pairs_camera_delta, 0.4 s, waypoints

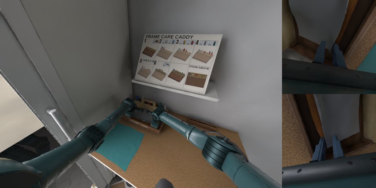R 109 229 726, 2 55 83, 42 -76 50, 18. L -77 176 805, 0 55 84, -43 75 -50, 19. Base. Head 12 33. Camera 629, 0 -84 -54

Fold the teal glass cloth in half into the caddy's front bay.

R: position x=+0 y=-7 z=-7 rotation rx=-0.1 ry=-0.4 rz=-0.3 | L: position x=-2 y=-7 z=-7 rotation rx=+0.1 ry=+0.1 rz=-0.2 | base forward=+0 left=+0 turn_left=+0.0
